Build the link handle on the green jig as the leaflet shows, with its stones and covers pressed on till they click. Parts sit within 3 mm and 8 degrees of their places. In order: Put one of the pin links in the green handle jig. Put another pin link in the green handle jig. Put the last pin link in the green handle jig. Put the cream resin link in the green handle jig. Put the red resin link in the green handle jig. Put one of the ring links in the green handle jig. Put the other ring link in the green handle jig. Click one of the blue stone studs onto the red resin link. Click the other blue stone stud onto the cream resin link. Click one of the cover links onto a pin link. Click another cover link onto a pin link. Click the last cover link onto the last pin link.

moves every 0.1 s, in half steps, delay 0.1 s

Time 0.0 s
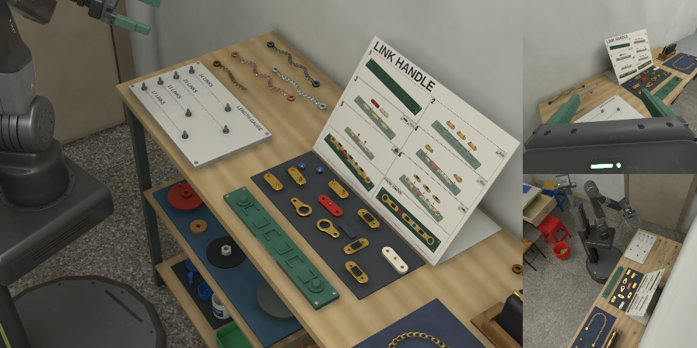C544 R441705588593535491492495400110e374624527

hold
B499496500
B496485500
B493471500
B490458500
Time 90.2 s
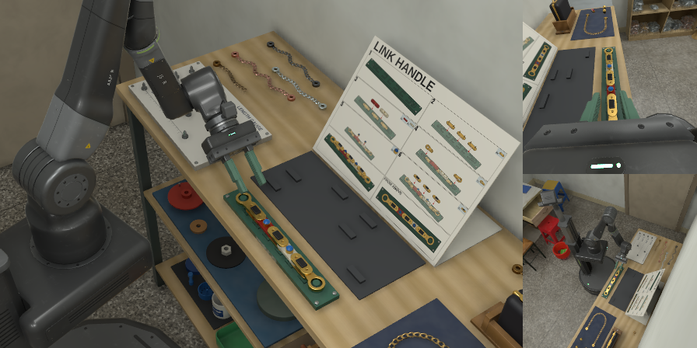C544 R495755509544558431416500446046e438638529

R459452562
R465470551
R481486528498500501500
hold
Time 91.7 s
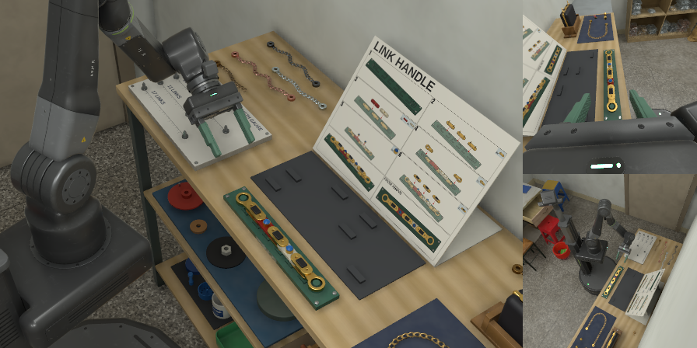C544 R486743523544557431416500446070e425633528

hold
hold
hold
hold
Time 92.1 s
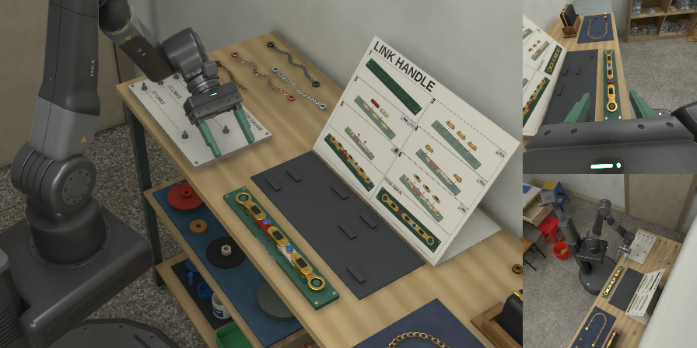C544 R486743523544557431416500446070e425633528

done
